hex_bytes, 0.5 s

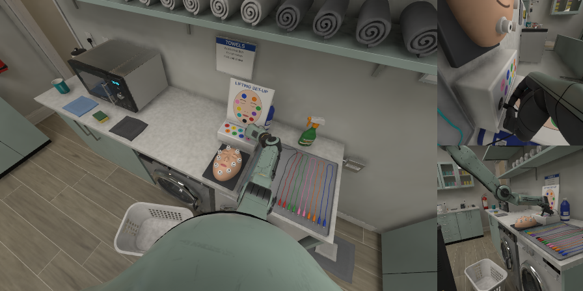R 224 811 724, 36 57 74, -89 -4 46, 0, tips 21 43 128, 25 66 131, 8 54 76, -14 52 67. Base. Camera 909, 0 80 61, 100 0 0

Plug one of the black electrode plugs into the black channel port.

8128117E8800800800FF0800800800800800800800800800800800800800800800
